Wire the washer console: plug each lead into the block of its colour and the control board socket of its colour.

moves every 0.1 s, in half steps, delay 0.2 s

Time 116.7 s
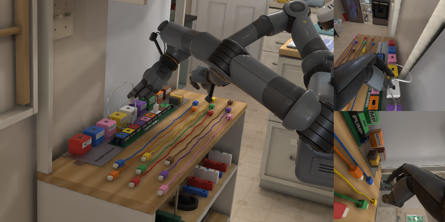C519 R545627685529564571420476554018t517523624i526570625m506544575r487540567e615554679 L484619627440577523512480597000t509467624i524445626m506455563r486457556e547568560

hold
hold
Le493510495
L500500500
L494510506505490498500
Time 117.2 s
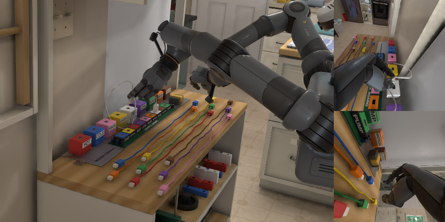C519 R545628685529564571419477554018t517523624i526570625m506544575r487540567e615555679 L485619627440576524512480597001t510467624i524445626m506455563r486457556e547569560

L490522516512480496500
L492526516515480495500t506484496
L493518513511484498500t506481495i498519493r500500501
L494510504507490498500t506482495i498518493
L500508500t507482495
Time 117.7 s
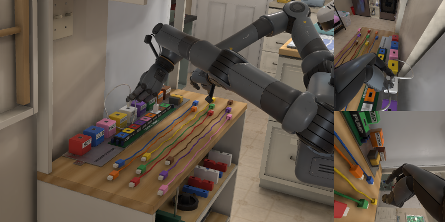C519 R545628686529564571420477555018t517523624i526570625m506544575r487540567e615555679 L483623629440577522500472596001t510467624i524445626m506455563r486457556e548576565

L500508500t508485496i499515494
L498508499
L499508497503498499500t507485496
L499508496507496498500t507484496i499516494
L498510499503496499500t507481495i499518493
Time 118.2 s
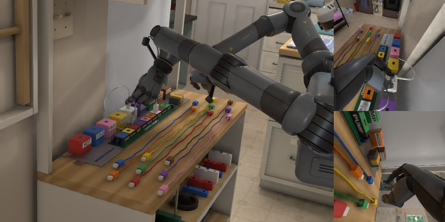C519 R545627685529564571420476555018t517523624i526570625m506544575r487540567e615555679 L482625630440577522496469595001t510468624i524445626m506455563r486457557e549579567

L498510506497498501500t507479494i498520492
L496512505501498498500t507476493i498522491
L494512498508498496500t508475492i498524489
L497506497t509473491i498525488
L500502500498502499500
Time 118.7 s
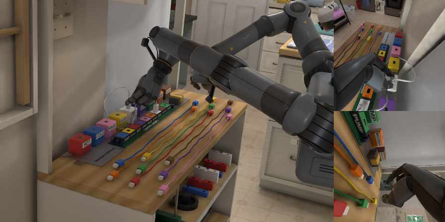C519 R546627686529564571420476555018t517523624i526570625m506544575r487540567e615555679 L482626630440576523493466594000t508468624i524447626m506455563r486457557e548579566

Li498523489
Lt511473491
hold
hold
L498504499507492498500t512469489i498527486
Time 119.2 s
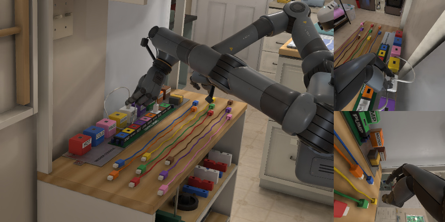C519 R545627685529564571420476555018t517523624i526570625m506544575r487540567e615555679 L482626630440577523493467594000t508467624i524447626m506455563r486457557e549579566

L499506497515486495500t512465486i497531483
L497508497518484491500t512464485i497532482
L495508496520484492500t513465486
L492512497520480492500t515465486
L490516499520478490500
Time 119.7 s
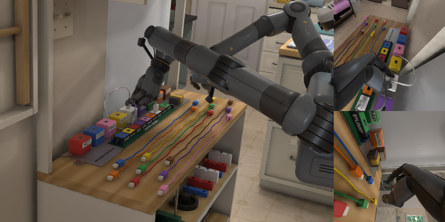C519 R546627685529564571420476555018t517523624i526570625m506544575r487540567e615555679 L482626629441576526481456588000t505466623i524449625m506455563r486457557e547580565

L491520497520486490500
L492524493518496491500
L496524494508500494500
L498520499498500499500t520465486i498526484
L499516504488500504500
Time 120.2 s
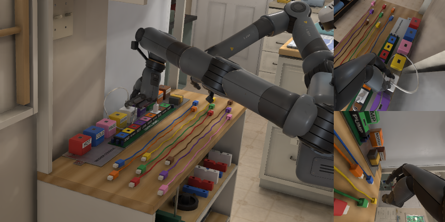C519 R545627685529564571420476554018t517523624i526570625m506544575r487540567e615555679 L481628628443576531469445577000t502466622i523453624m506455563r486457557e542580559

L497518508483502505500
L495520509486502504500
L493520508t522464486i498525486
L490522505501500498500t517466487i498527484
L487524500508502494500
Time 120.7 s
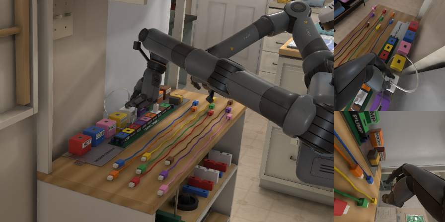C519 R546627685529564571420476554018t517523624i526570625m506544575r487540567e615555679 L482628629440576524471451582000t503465622i524451624m506455563r486457557e548583567

L486528497513502494500
L489526496511502493500
L494514500499500497500
L498502506489500502500
L499500508488502504500
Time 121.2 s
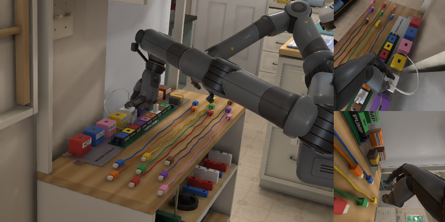C519 R546627685529564571420476554018t517523624i526570625m506544575r487540567e615555679 L481629628442576531469445577000t501466622i523454623m506455563r486457557e543581560

hold
hold
hold
L501500503
L501496503497502501500
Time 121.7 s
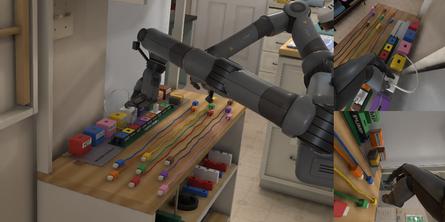C519 R545627685529564571420476554018t517523624i526570625m506544575r487540567e615555679 L481628629441576526470449581000t501465622i524452624m506455563r486457557e546581564

L501494503
L503492503
hold
hold
R487510493 L504498501t517468488
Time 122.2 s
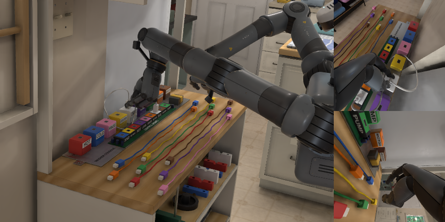C519 R545628685529564571419477554018t517523624i526570625m506544575r487540567e615555679 L481628629441576525470450581000t502464622i524451624m506455563r486457557e547581565

R472520488 L504500501500500500500t515477493i499517491m500501502r500501502
R469522487 Lt515498500i500496499m500500506r500501505
R474518489 Lt514511501i502481500m500502508r500503507
R486512493 L504496501t513513501i502479500m500501508r500502507
L503488497t511512500i502481499m500500506r500501505
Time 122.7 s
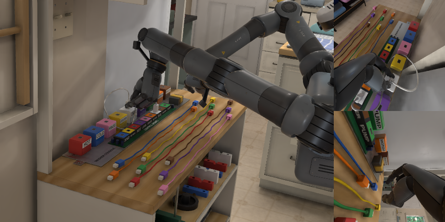C519 R540631683529564571420477555018t517523624i526570625m506544575r487540567e608554677 L482628629441577525470450581000t505466622i524447625m506456567r487458560e547582565

R499500497 L511482487t508508500i501486500
L521474476t507505500i501494500
L533464454t501500500i500502501
L539458431497502497500t497497500i499505501
L534462421484516492500t497495500
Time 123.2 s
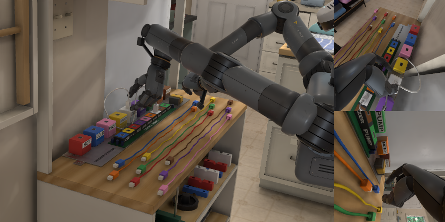C519 R538632683529564571420477555018t517523624i526570625m506544575r487540567e605555676 L486623626440576525471450581025t520482623i526424624m506456575r487460566e543577560

L523470421471530486500
R502500501 L514478431464536483500t499499500i500501500
L508484435462538480500e507456467
L503488436462540480500e519442475
L501488437462540482500e522446478
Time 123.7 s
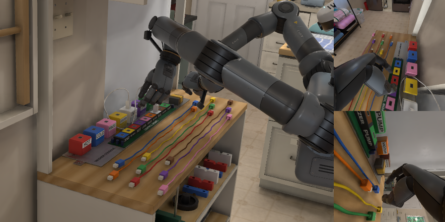C519 R539632683529564571420477555018t517523624i526570625m506544575r487540567e605555676 L493615604455587519490474596018t517478623i526429625m506456575r487460566e537562538

L498492440462540482500e521456482
L494496443462538482500e519464483
L494498445464538483500e520466486
L493500447464540483500e516470484
L494502449462540482500e510480482
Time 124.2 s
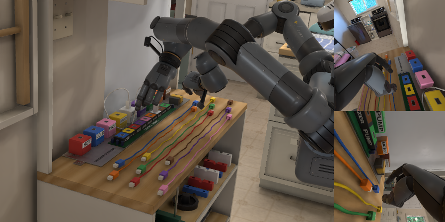C519 R539632683529564571420477555018t517523624i526570625m506544575r487540567e605555676 L493614589472596502522504597018t517478623i526429625m506456575r487460566e542552533

L492504451462540482500e507486481
L489506452464540483500
L489508452464538483500
L489510454464538483500
L489514454464540483500
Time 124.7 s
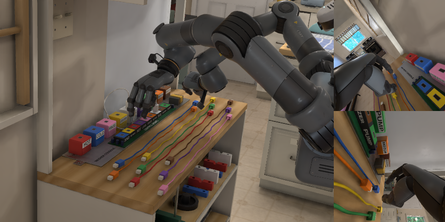C519 R539632683529564571420477555018t517523624i526570625m506544575r487540567e605555676 L491615575483596477558529576018t517478623i526429625m506456575r487460566e545546528

L488516456464540483500
L487518457464540483500
L487520459464540483500e498500476
L486524461464540483500
L487528464464540483500
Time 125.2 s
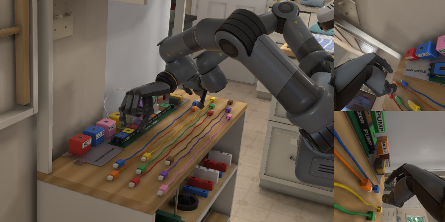C519 R539632683529564571420477555018t517523624i526570625m506544575r487540567e605555676 L488619562484586451585537537018t517478623i526429625m506456575r487460566e546544522

L487530466464540483500
L489532471465536484500
L491536476470532488500
L493538483480522491500
L495534490489512494500
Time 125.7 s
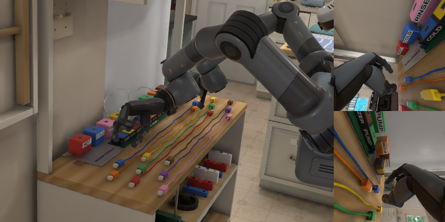C519 R539632683529564571420477555018t517523624i526570625m506544575r487540567e605555676 L484626552474569432596528492018t517478623i526429625m506456575r487460566e545544517

L498520495
L501508498500502500500
L500500500
hold
hold
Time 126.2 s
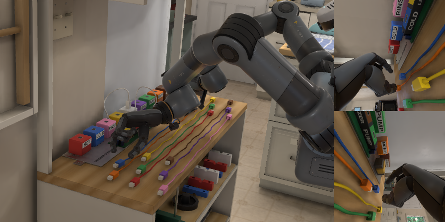C519 R539632683529564571420477555018t517523624i526570625m506544575r487540567e605555676 L483632550471564429595524482018t517478623i526429625m506456575r487460566e544546517

hold
R498516499t500506500i500494500 L499516502500512500500t500496500i500505500
R496532499 L496532505500524500500
R496538499500502500500t500506500i500494500 L497538503500522500500i500505500
R498532499t500505500i500493500 L499532502500512500500t500497500i500505500e487516495
R500520500t500504500i500494500 L502520501t500497500i500505500e486518491
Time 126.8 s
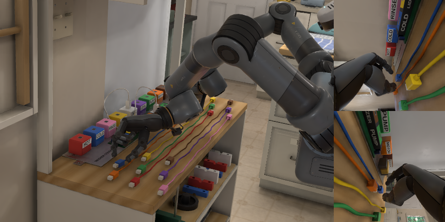C519 R538638682530564571420476555009t517528624i525565625m506544575r487540567e601557676 L482637551462564433593524470013t517474623i525434625m506456575r487460566e543547516

Rt500504500i500493500 L500508500t500497500i499506500e489516488
R501504498t501500500i500497499 Lt501497501i499506500e494510492
Rt501503499i500494498r500500499 Lt502496501i500506500
Rt501506498i499491497m500500497r500500497 Lt502495500i500506500
R500502500t502507498i499491497 L499504497t502497499i500504499
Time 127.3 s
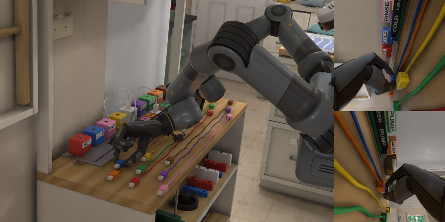C519 R538640682530564570420476555004t516532624i525560626m506544575r487540567e600558675 L482639551461564434592524469006t515471624i524442625m506456575r487460566e541550514

Rt502508498i499491497m500500497r500500497 Lt502491498i499509497m500500499r500500499
Rt502508498m500500497r500500497 Lt503487497i499512495m500500497r500500497
Rm500500497r500500497
R500500500t502509497i499490496m500500497r500500497 L499500497t504487497i499513495m500500497r500500497
R498476499t503516495i498484493m500500497r500500497 L498478499t504481494i498518492m500500497r500500497
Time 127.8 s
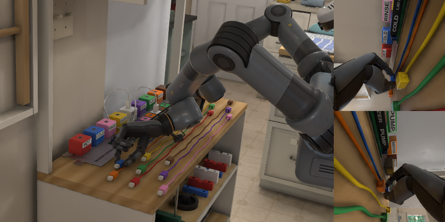C519 R538640682530564570420476555003t516532623i525559625m506544570r487540562e600558675 L482639551461564434592524469003t514470624i524444625m506456573r487460564e541550514

R496444499499502504500t504518494i499482492m500500497 L497446501503498499500t505477493i498522490m500500497r500500497
R487412495494512517500t503512496i499488495m500500497r500501498 L494414506516494497500t505477492m500500497r500500497
R476396490489524530500t503508498i499492497m500500497r500501498 L487396508530490493500m500500497r500500497
R463400479484530539500m500501498 L479402505539488492500m500500497
R454414469483532543500r500501499 L473418503543486492500
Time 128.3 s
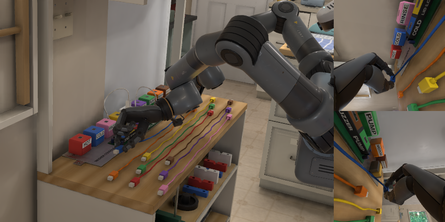C519 R536627682528569566426472561002t515532623i524558625m506544565r487541558e605555676 L481626552464570438593525473001t512468623i524445625m506456568r487460560e545545509

R450432461483534543500t503509498m500501499e469480472 L471436498543486492500i498522489m500500497r500499498
R448446454483534543500 L470448494543486492500
R448458444483532543500t503511497i499489496r500501499 L470460488543486492500
R448468437483532543500t503513496i499487495e453484454 L472470484543484492500m500499499r500498499
R449476429483534543500t504515495i499485494e452476443 L473476480543486492500
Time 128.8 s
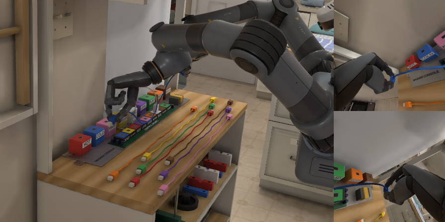C519 R523608671515587546462462584003t516532623i524558625m506545563r487542557e601550670 L474607553476591467597523495001t512468623i524445625m506456564r487459557e551544493

R449480423484534545500t504517495i499483493e452478437 L474482476543486492500
R451486415484532545500t504518494i498481492e452486437 L476488471543486492500
R451492409482532545500t504519493i498480491e455490434 L477492469543486492500
R451496403482532545500e454496431 L478496467544486490500
R453502397482532545500e455500423 L481500464544486490500
